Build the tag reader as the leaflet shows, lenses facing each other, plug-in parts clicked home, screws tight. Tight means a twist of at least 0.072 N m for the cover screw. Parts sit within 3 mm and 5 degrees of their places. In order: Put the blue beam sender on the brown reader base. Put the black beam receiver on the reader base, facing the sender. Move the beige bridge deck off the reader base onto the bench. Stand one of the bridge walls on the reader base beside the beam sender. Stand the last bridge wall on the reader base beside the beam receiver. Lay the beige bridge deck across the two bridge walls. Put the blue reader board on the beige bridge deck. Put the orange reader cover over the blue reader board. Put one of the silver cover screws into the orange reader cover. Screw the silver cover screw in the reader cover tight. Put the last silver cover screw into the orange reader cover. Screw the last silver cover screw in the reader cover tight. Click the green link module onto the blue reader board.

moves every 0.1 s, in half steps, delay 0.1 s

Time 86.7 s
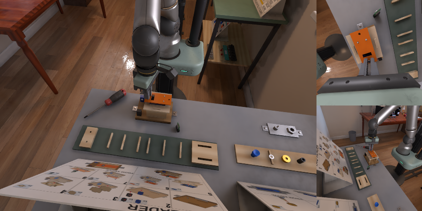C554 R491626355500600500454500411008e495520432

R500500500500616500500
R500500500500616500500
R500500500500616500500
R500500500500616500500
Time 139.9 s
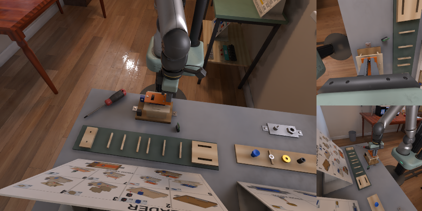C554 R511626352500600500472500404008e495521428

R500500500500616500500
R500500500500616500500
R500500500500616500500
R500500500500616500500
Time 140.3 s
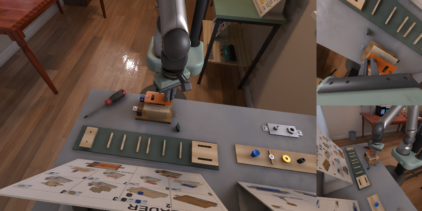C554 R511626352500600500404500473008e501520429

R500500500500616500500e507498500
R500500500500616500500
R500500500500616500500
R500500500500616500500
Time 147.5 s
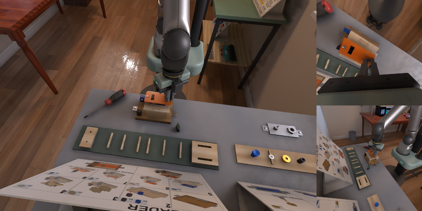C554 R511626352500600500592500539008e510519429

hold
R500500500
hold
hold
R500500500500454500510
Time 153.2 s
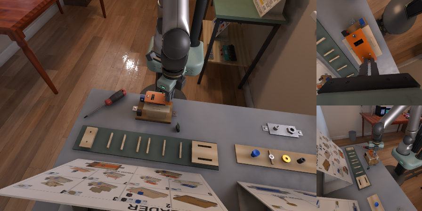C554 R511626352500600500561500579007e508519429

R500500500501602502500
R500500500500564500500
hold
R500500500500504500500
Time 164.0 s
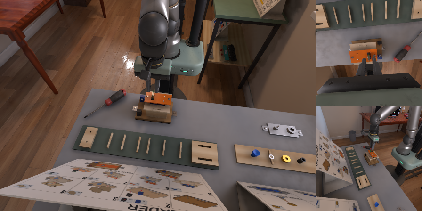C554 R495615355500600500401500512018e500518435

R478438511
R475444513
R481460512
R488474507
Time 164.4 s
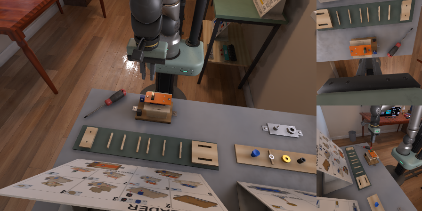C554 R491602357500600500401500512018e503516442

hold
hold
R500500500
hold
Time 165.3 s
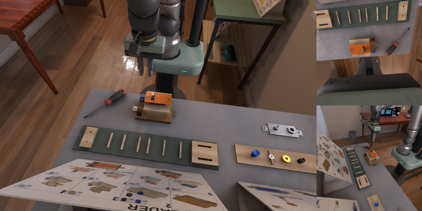C554 R489600358500600500401500512018e504516443

done
